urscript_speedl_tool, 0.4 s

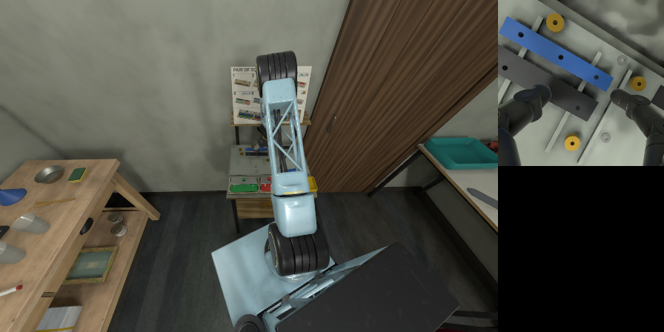R 104 871 870, -5 94 35, 88 -13 45, 73, tips 0 -49 176, 30 124 157, 0 47 178, -30 123 159. Camera 936, 0 78 63, 100 0 0

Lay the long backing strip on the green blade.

speedl(in_tool([-0.009, 0.000, 0.044, -0.01, -0.02, 0.00]), a=5)
rq_move(134)
set_thumb([0.000, 0.000, 0.000])
set_index([0.000, 0.000, 0.000])
set_middle([0.000, 0.000, 0.000])
set_ring([0.000, 0.000, 0.000])
